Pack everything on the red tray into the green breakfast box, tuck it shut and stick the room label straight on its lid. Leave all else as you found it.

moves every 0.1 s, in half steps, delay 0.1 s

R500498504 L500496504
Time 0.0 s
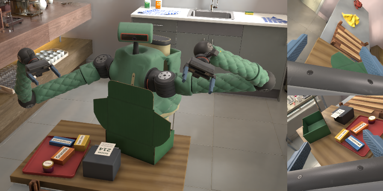C524 R387653635567533434428509431110e318731745 L556629566478544413408461504110e665660673

R499492503 L500492504
R499480503e502484495 L500478504e496482491
R501464502e503468497 L499462503e496466491
R500450504e502456495 L500448504e496454489
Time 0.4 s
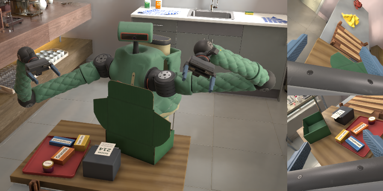C524 R387649635567533434428509431110e317727745 L556625566478544413408461504110e665657672

R500446504e502454493 L500444504e496458484
R500446504e502454493 L501446502e496456484
R499452503e502456495 L499452503e496456489
R499456503e501460497 L500454504e497456493
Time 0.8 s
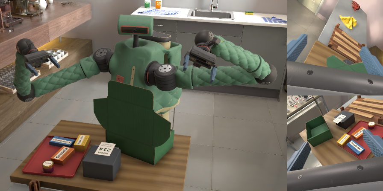C524 R387638635567533434428509431110e317717744 L556614566478544413408461504110e664647672

R500454504e501460497 L500454504e496458491
R500460504e504464499 L500460504e497460493
R500472504e505472502 L500472504e499462498
hold
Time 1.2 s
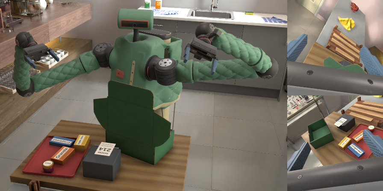C524 R387630635567533434428509431110e318708745 L556606566478544413408461504110e665639672

hold
L499496503
hold
R501496502
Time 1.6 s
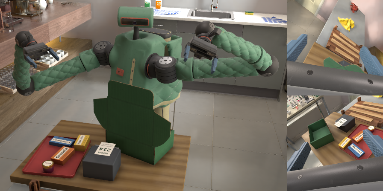C524 R387631635567533434428509431110e318708745 L556606566478544413408461504110e665638673

B499501500
B494505502
B485512504
B475519506
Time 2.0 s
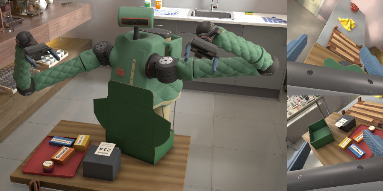C524 R390631635568533434428510431110e321708745 L559606567479544413408462503110e669638675

B466526508
R508492505 B458532511
B453536512
B449539513
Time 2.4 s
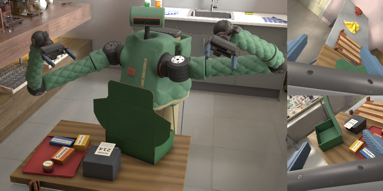C524 R411630638569533436430509429110e335708746 L582606574481544412408461501110e685638683

B446541514
B446541514
B449539514
B452537513
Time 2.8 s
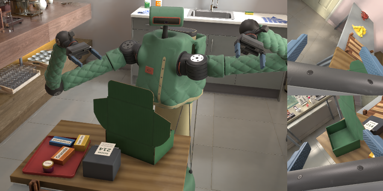C524 R447630643572533439433509426110e369708748 L620606587485544411408461497110e721638701

B459531511
B466526509
B476519507
B485512504
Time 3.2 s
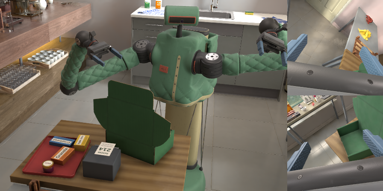C524 R468630647574533441435509424110e387709750 L643606596487544411408461494110e740638711

hold
hold
hold
hold
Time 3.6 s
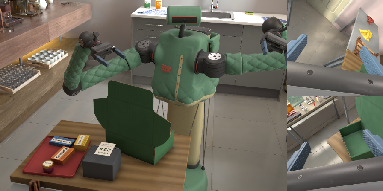C524 R468631646574533441435510424110e389708750 L644606596487544411408462494110e742638712

hold
hold
hold
hold
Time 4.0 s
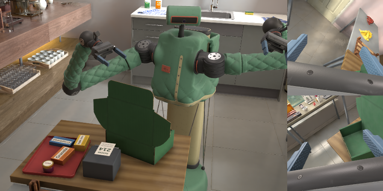C524 R470630647574533441436509424110e389708749 L645606596487544411408461494110e742638713

R497498503 L497496503
L499494503
L500490500496500501500
L497484493491500504500e498498490
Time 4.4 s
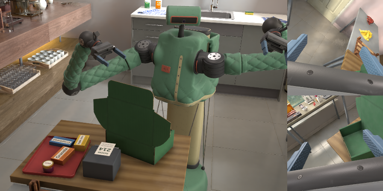C524 R469630647574533441435509424110e389708750 L644606596487543411408461494110e742638713

L494476485487500505500e498494488
L490468480481500505500e495490487
L486460475475502507500e497496486
L483452472471504509500e497494486
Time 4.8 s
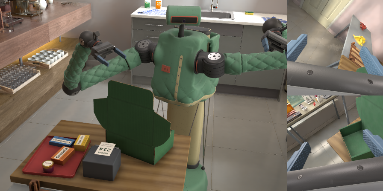C524 R469630647574533441435509424110e389708750 L643600591485530406410457500110e741637713

L479444474469506508500e493488481
L475440475464510507500e494488485
L466436479462514508500e492488479
L459436483462518506500e494490479
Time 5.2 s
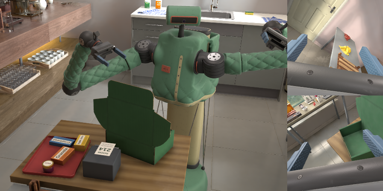C524 R469630647574533441435509424110e389708749 L638588585478506403413453517110e740634711

L451440491461522504500e494490479
L444444498460528502500e492488479
L436454507463532497500e491488478
L428468515467536491500e493490475
